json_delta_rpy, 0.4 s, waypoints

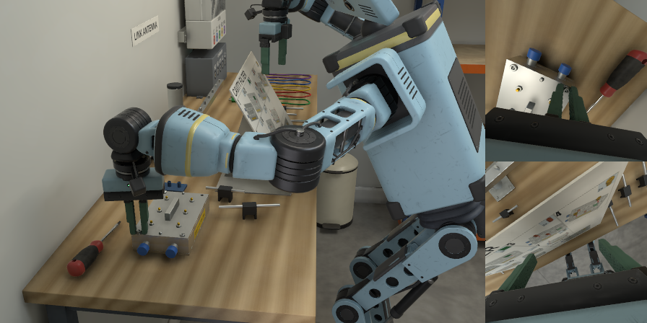R 379 51 1134, 0 0 -100, 0 -100 0, 110. L 418 659 934, 1 0 -100, 87 49 0, 12. Base. Camera -149 1353 1468, 40 -82 -41, -90 -43 -1

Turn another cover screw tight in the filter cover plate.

{"right": {"position": {"x": 0.3, "y": 0.6, "z": -0.1}}, "left": {"position": {"x": 0.4, "y": 0.3, "z": -3.1}, "rotation": {"roll": 0.1, "pitch": -0.2, "yaw": -2.4}, "grip": 0.00}}
